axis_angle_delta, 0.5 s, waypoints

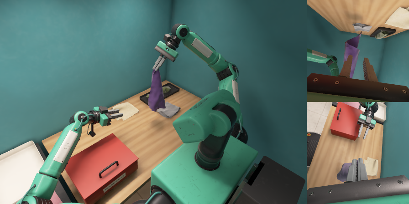R 514 -216 428, 14 60 -79, 88 30 38, 3. L 574 -9 205, -8 -95 -30, 100 -9 1, 27. Base. Camera -63 374 841, 56 -56 -61, -69 -72 3

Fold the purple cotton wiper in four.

right position: -0.3 -0.3 -0.3; rotation: -0.04 -0.42 0.91 13.7; gripper: 0.3
left position: 0.0 0.0 0.0
base: 0.0 0.0 0.0
